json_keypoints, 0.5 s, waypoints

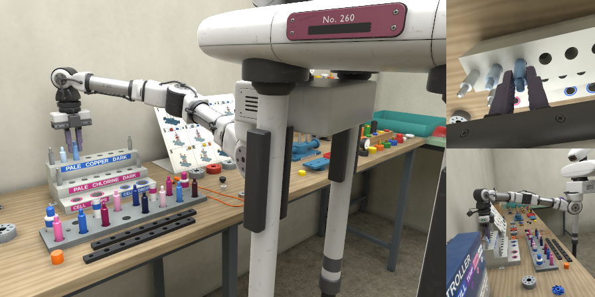R 862 181 999, 0 0 -100, -11 -99 0, 17. Base. Camera -190 576 1292, 67 -69 -28, -72 -69 0
{"arm": {"points": [861.6, 180.9, 1119.0, 863.7, 198.9, 999.0, 859.5, 162.3, 999.0]}, "base": [0.0, 0.0, 0.000]}

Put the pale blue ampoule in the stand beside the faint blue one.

{"arm": {"points": [862.4, 180.6, 1105.3, 865.0, 203.8, 985.3, 859.7, 157.3, 985.3]}, "base": [-0.2, 0.1, 0.000]}
